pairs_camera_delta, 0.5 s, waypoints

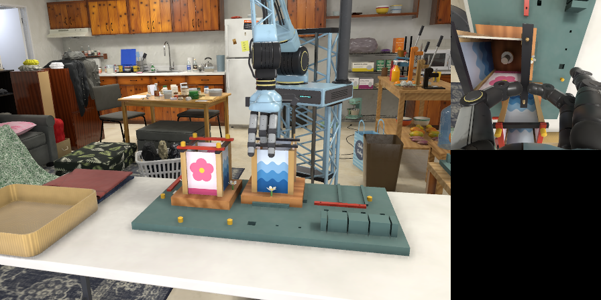R 130 -20 1220, 2 97 24, -24 24 -94, 8, tips 0 -19 158, 30 94 177, 0 13 161, -30 97 176. Base. Camera 542, -3 -96 -27

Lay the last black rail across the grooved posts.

position x=+0 y=+10 z=+4 grip=+1 thumb thumb_x=+0 thumb_y=-1 thumb_z=+0 index index_x=+0 index_y=+0 index_z=+0 middle middle_x=+0 middle_y=+1 middle_z=+0 ring ring_x=+0 ring_y=+0 ring_z=+0 | base forward=+0 left=+0 turn_left=+0.0
